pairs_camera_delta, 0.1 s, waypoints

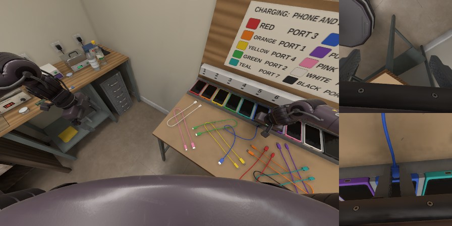R 527 70 667, 22 28 93, -82 -47 33, 11. L -359 25 542, 25 53 81, -13 -81 57, 110. Base. Head 0 55. Camera 637, 0 -57 -82

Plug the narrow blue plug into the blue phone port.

R: position x=+6 y=-7 z=+5 rotation rx=+0.6 ry=+0.0 rz=-0.5 grip=-11 | L: position x=+1 y=-1 z=+1 rotation rx=-0.1 ry=+0.0 rz=+0.0 | base forward=+0 left=+0 turn_left=+0.1 | head pan=-0.2 tilt=-0.2
